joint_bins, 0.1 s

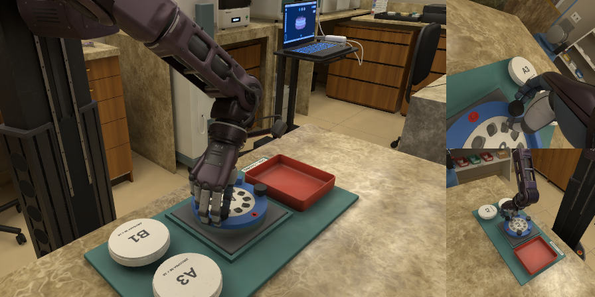R joints 89 25 -133 79 78 -80 155, 509 -236 64, 0 1 -100, -7 -100 -1, 32, tips 13 17 104, 20 61 105, 5 62 105, -8 34 55, -18 32 50. Torso joints 793. Base. Camera 699 -678 427, -34 82 -45, 92 39 0

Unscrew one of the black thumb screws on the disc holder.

128 118 116 105 163 127 139 103 128 128 128 128 128 128 128 128 128 128 128 128 128 128 128 129 128 128 128
